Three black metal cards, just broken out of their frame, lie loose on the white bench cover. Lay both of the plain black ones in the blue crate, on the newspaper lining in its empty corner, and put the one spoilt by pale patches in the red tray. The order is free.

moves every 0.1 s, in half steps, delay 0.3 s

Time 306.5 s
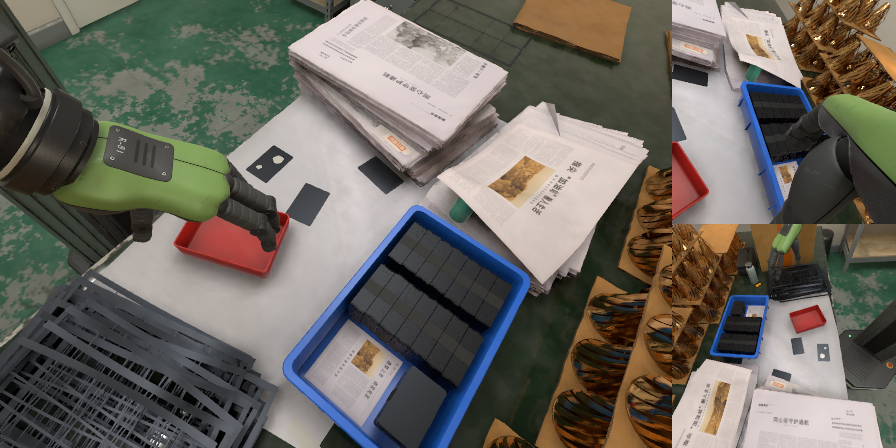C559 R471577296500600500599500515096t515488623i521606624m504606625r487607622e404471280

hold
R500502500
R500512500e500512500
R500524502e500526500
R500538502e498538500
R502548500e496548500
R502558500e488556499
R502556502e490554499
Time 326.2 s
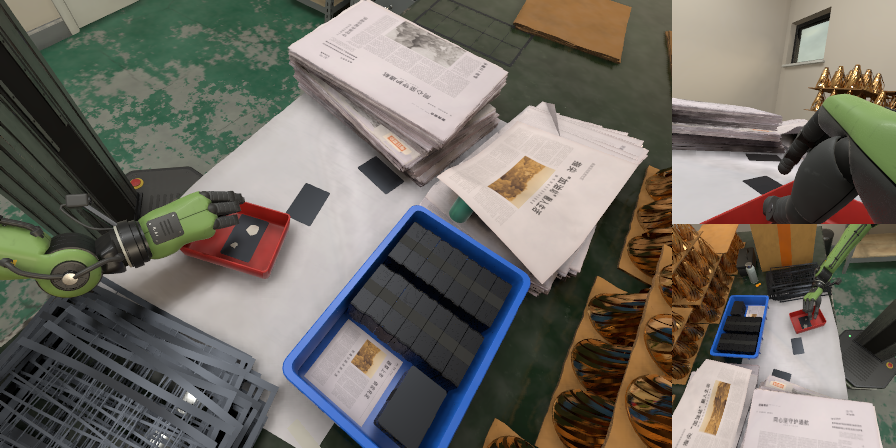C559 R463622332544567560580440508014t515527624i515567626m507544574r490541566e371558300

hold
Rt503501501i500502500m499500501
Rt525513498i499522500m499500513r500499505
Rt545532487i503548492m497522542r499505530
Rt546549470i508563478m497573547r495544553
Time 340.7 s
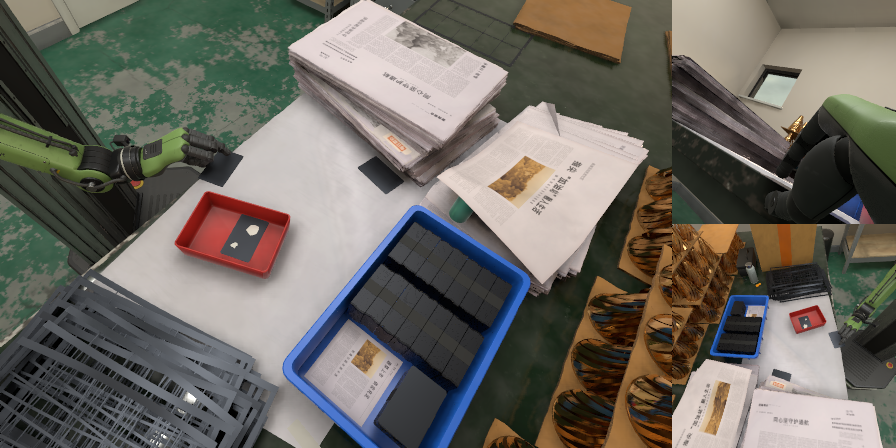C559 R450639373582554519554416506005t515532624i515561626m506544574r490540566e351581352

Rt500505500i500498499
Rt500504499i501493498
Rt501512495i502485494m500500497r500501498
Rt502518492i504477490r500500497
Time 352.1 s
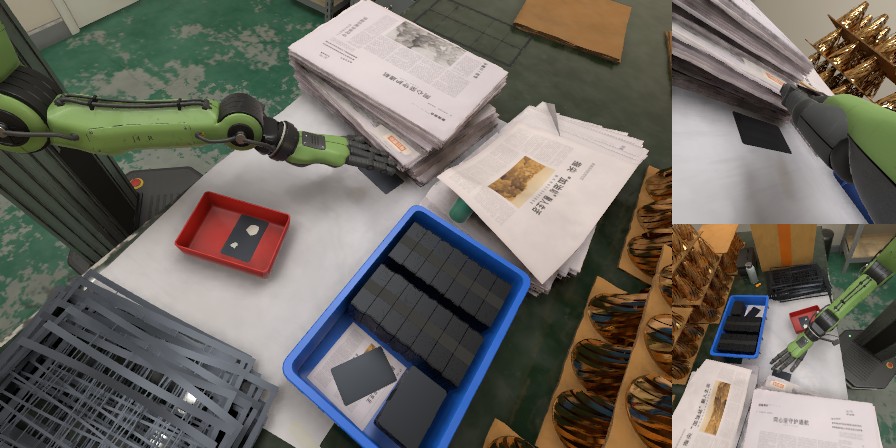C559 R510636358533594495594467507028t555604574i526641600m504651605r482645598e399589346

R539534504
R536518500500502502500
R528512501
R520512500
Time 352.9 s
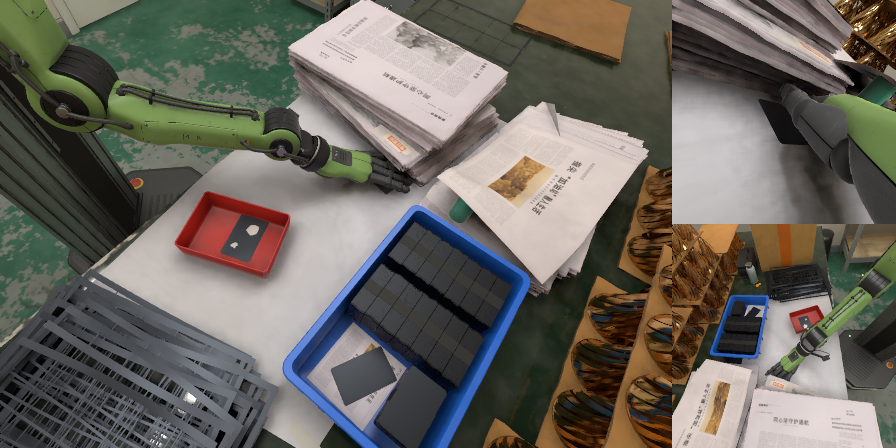C559 R521649362525597500597475499028t555604574i526642599m504653603r482645598e415587354

R466516506m500496504
R451514508499498508500i501501498m500498500
R437512509i501501498m501495504
R429510510501496506500i501500499m501496502
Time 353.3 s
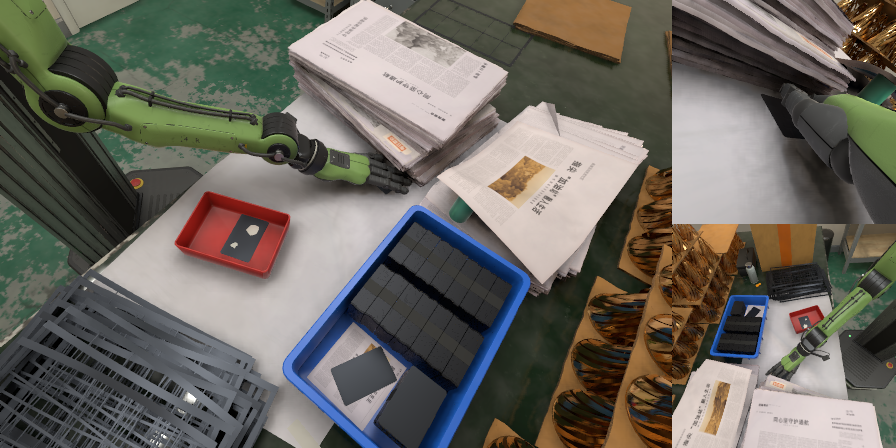C559 R520650362527596500596473500031t555604574i526644597m504655600r482646597e415587354

R429510510i501500498m501498500r500498502
R433510510501496506500i500500498m500499499
R443510509i500501497m500497504
R454508505i500501497r500497503
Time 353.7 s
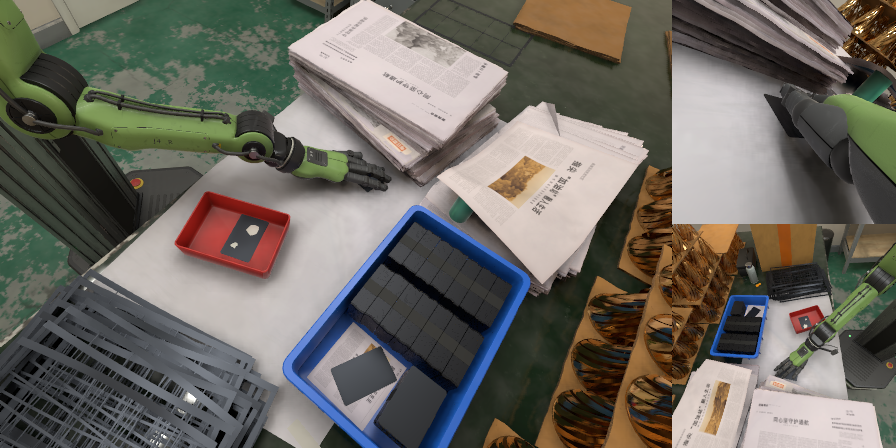C559 R508651364526596501596474502031t555604574i527644596m505655599r482646596e404589353

R472508505i501502496r500497504
R484508504i501502495m500496505r500497504
Ri501502495m500496506
Ri501503494r501496505
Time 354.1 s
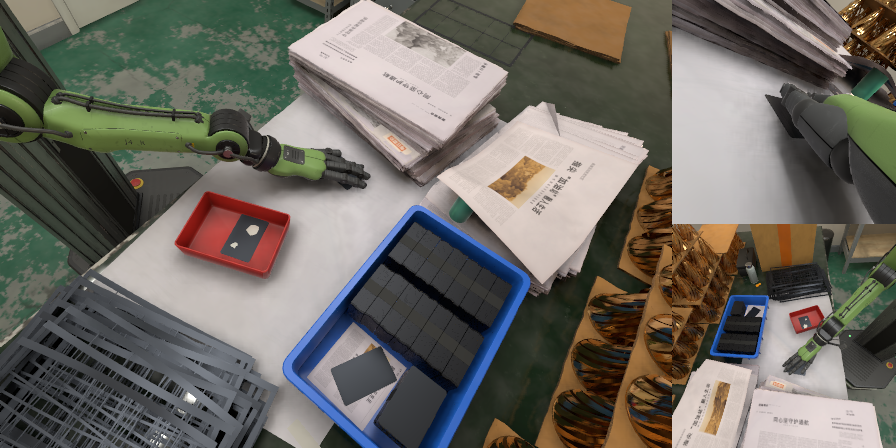C559 R498651364526597501597474503031t555604574i527645595m505655598r482646596e394590351

R492508503i501503494m500495507
R484510504i500501498m500496505
R472510503498498504500i499500500m500495506r500497504
R458510505i499500501m500493507r500497503
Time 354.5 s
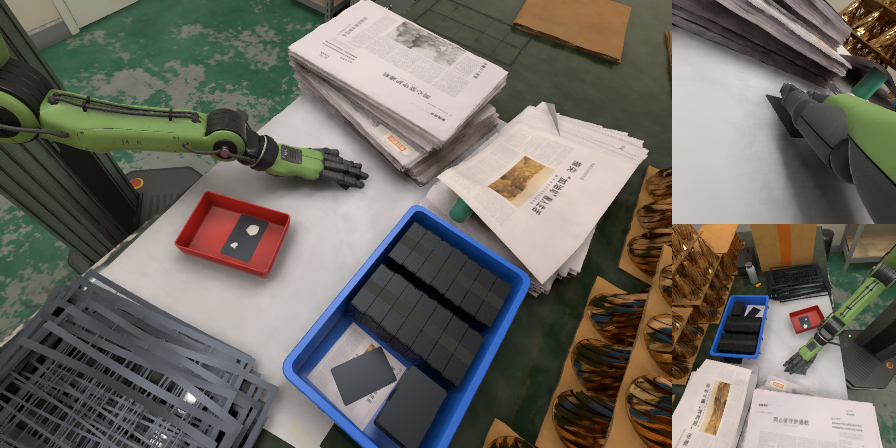C559 R498650364526597502597474503032t555604574i527646594m504656599r482646596e392590351

R450510504500498504500i500499501m500493508
R440510505501498506500i500500499r501495505
R430510504501498506500i500498502m500494507
R420512503501498506500m500493508
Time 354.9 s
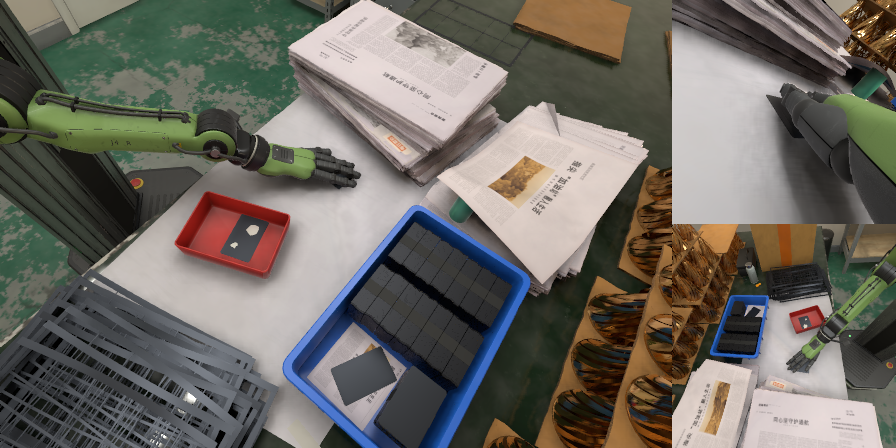C559 R493650365526596502596474505031t555604574i527646595m504655599r482646597e389590350

R412512502501496506500r500497502
R410512502m501493508r500497502
R410512502501496508500r499498501
R409512500r499499500
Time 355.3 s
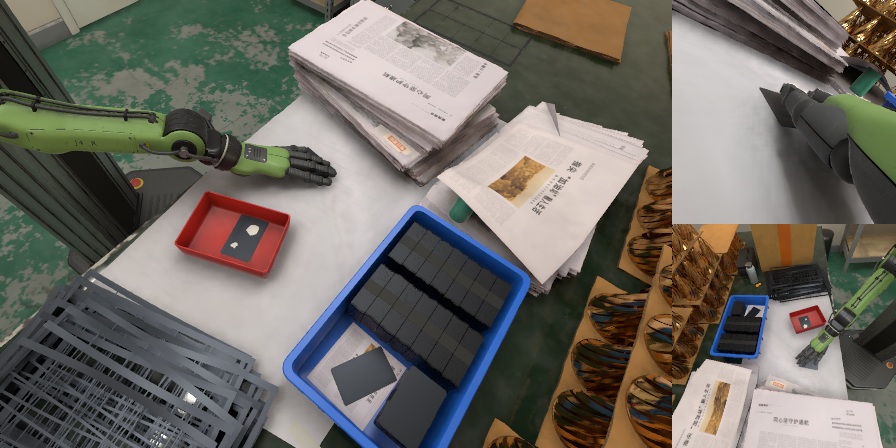C559 R480650364527596503596473507030t555604574i527644596m504654601r483644599e377589348

R409512498499496508500r499500499
R413512498m500493507r499500498
R419510497499498506500m500493507r500501497
R429508498501498506500r500502496
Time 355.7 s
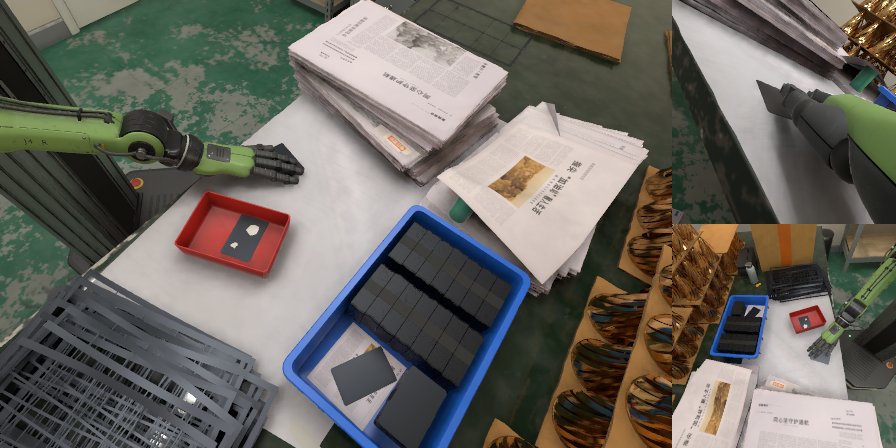C559 R464650364527596504596473510030t555604574i527644597m505654601r482644598e363584345

R437506497499498506500m500492508r500502495
R449506496m501492509r500502495
R461504496499500506500r500502495
R473504497m501491510r500499502
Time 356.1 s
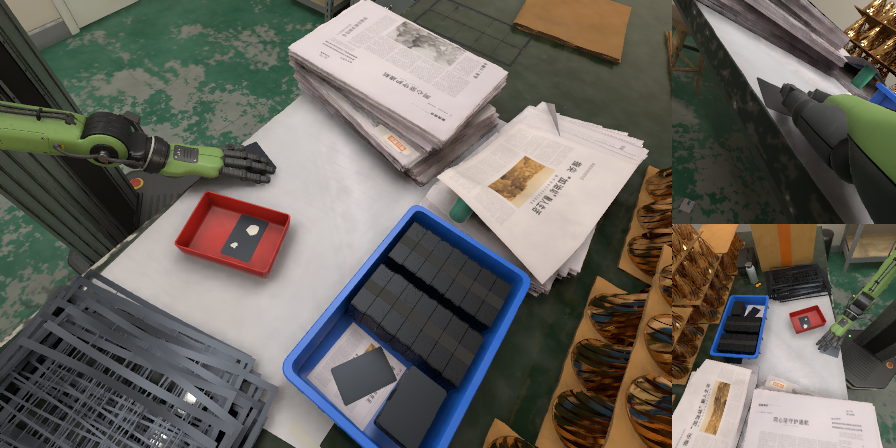C559 R450650363527596505595473513030t555604574i527644596m504655600r482646597e352579343

Ri500499502r500500502
Rr500498504
Rr500498503
R490506499i500496504m500490510
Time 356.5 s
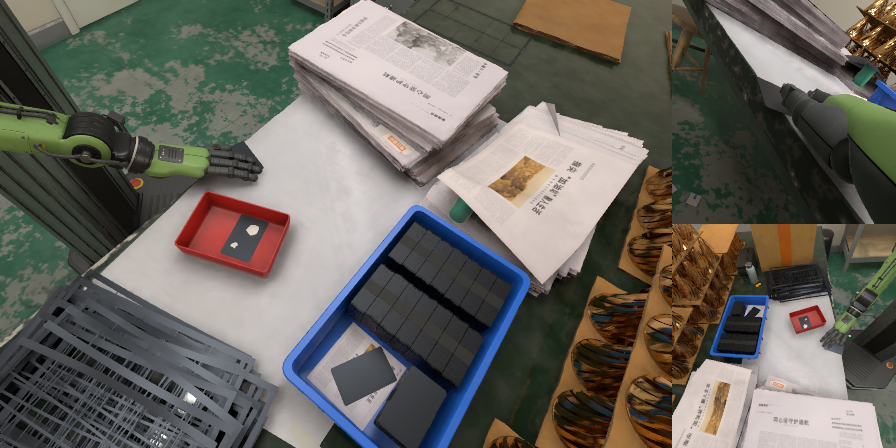C559 R445650363526596505596474514031t555604574i527644596m504655600r482647594e347576342

R484506504
R479504508498500504500i500497503m501490510
R483492508500498498500i500499500m501490510r501499501
R495476507503498492500m502490510
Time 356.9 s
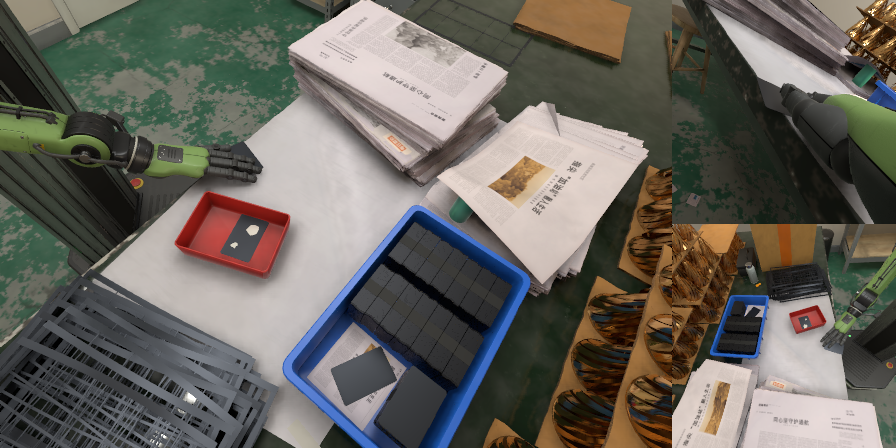C559 R445650363526596505595474514030t555604574i527643597m504654601r482646597e347576342

R511456511506496481500i500501499
R524440517507496473500m501500501
R526432519509496471500i500501499m500507493
R522436516507496473500m500508492
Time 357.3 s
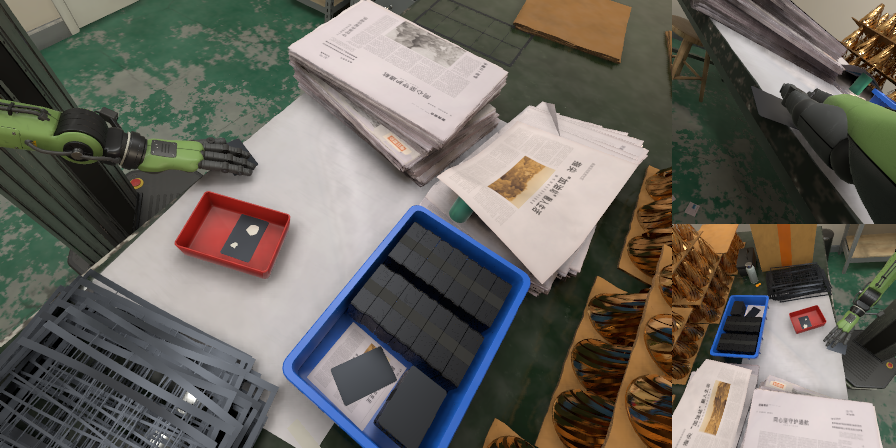C559 R444647365531595507594468514025t555604574i527642598m504645610r483645598e344575343

R511460509504498481500
R504486502
hold
hold
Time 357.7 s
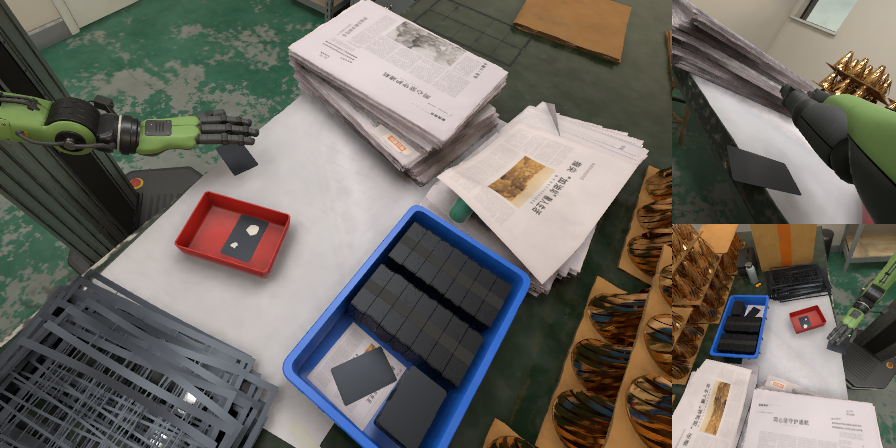C559 R449634369549586513585450515029t555604574i527643597m505652604r483645598e342573343

R500500500
Rt511492505i498495506m499493507r500499501
Rt523467521i494484516m499457523r501475518
Rt514438538i491473522m500410509r503430520
Rt479416544i491474518m502406469r506404485
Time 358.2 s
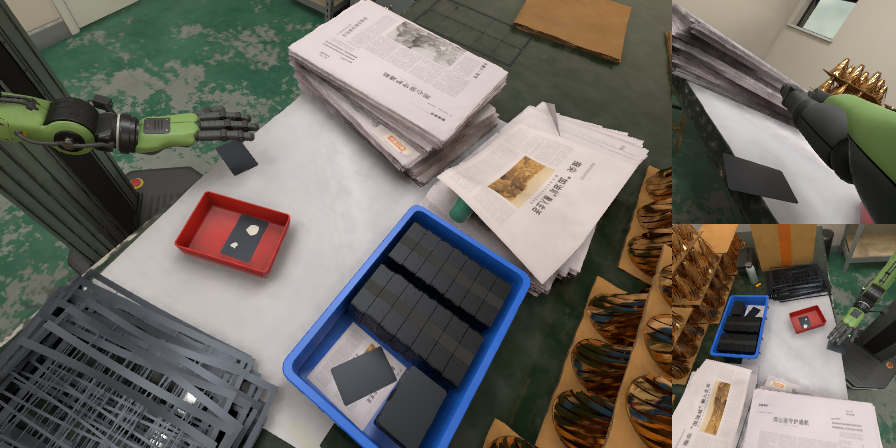C559 R450633369550586514584448515029t555604574i527643596m505653603r483645598e342573342

Rt441416529i494477512m502440449r506427451
Rt447446512i498487506r504469452
Rt468472499
Rt489490497r500500493
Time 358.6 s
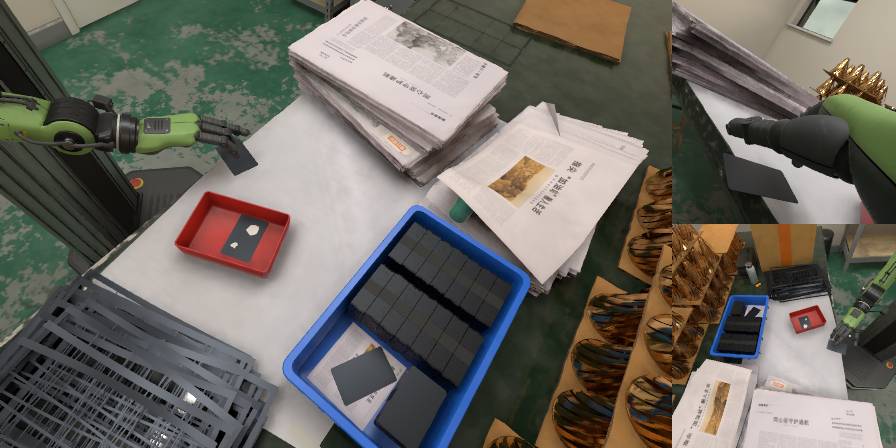C559 R450633369550586514584449515031t571545612i517618618m504562612r487571616e342573342

R498500500502500500500t495503500i500496501m500500499
R494504505507502493500t498514501i500489502
R491510507513504487500i500488501
R487516512518506480500t500509500i500487500
